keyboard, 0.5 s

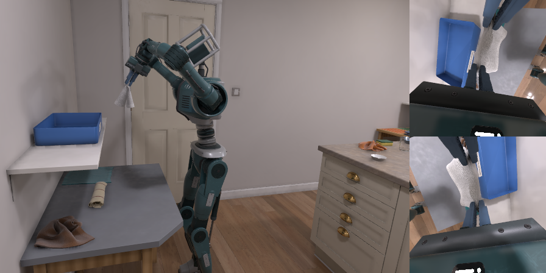R -403 92 1515, -40 85 -35, -82 -51 -28, 8. L -376 90 1424, -52 85 2, 82 50 28, 7. Base. Camera 1426, 1 24 97, 100 -4 0

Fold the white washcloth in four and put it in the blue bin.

R> a54 f4 s20 k2 j5 x2 L> a55 f5 s19 k2 j6 x2
